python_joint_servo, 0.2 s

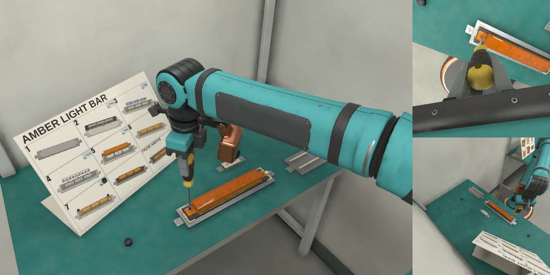R joints -13 -14 110 0 85 160, 497 97 196, 0 0 -100, 54 -84 0, 31. Camera 26 399 732, 62 -47 -63, -61 -79 -1
arm.servo_j([-0.219, -0.252, 1.916, 0.001, 1.476, 2.793])
arm.gripper.move(0.031)

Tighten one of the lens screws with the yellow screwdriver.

arm.servo_j([-0.217, -0.251, 1.904, 0.001, 1.489, 2.628])
arm.gripper.move(0.022)
